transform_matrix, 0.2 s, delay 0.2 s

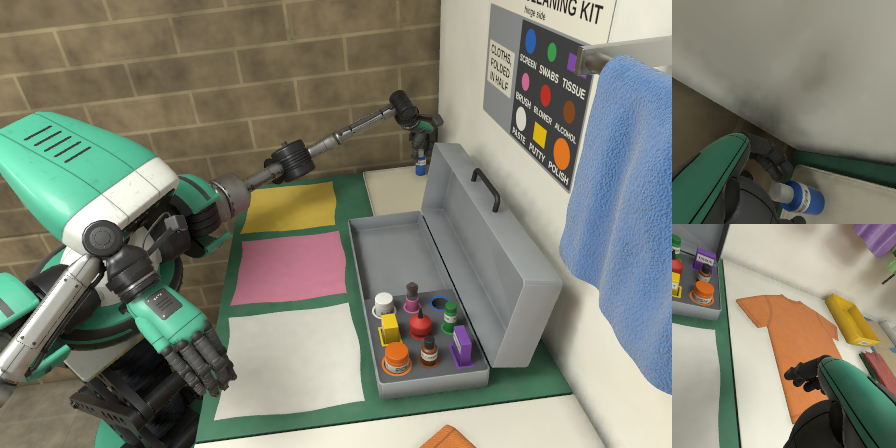R 488 -92 173, 0 0 -100, 100 0 0, 96, tips 15 -12 123, 21 106 124, 4 106 125, -13 107 122, -28 104 102. L 389 860 70, -10 2 -99, -9 -100 -1, 46, tips 14 -16 125, 24 -77 126, 6 -77 125, -10 -40 66, -21 -39 59. Base. Camera 967 -340 707, -52 66 -55, 82 56 -10
right matrix: 0.001 1.000 0.001 0.488 1.000 -0.001 -0.003 -0.092 -0.003 0.001 -1.000 0.173; gripper: 0.096; thumb: 0.015 -0.012 0.123; index: 0.021 0.106 0.124; middle: 0.004 0.106 0.125; ring: -0.013 0.107 0.122; little: -0.028 0.104 0.102
left matrix: 0.991 -0.087 -0.101 0.389 -0.085 -0.996 0.021 0.860 -0.103 -0.013 -0.995 0.070; gripper: 0.046; thumb: 0.014 -0.016 0.125; index: 0.024 -0.077 0.126; middle: 0.006 -0.077 0.125; ring: -0.010 -0.040 0.066; little: -0.021 -0.039 0.059
base: 0.000 0.000 0.000

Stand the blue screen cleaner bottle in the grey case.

left matrix: 0.991 -0.087 -0.098 0.389 -0.086 -0.996 0.020 0.860 -0.100 -0.012 -0.995 0.057; thumb: 0.015 -0.016 0.125; middle: 0.006 -0.078 0.126; ring: -0.010 -0.040 0.065
